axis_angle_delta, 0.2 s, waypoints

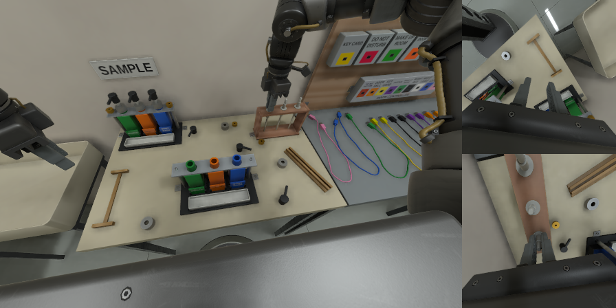R 582 -229 947, 0 0 -100, -100 -7 0, 11. L 364 327 1037, 0 0 -100, 76 65 0, 33. Base. Camera 122 -11 1315, 58 -9 -81, -15 -99 0

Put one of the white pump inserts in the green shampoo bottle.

right position: 0.0 0.0 1.6; gripper: 0.9
left position: 0.0 0.0 0.0
base: 0.0 0.0 0.0
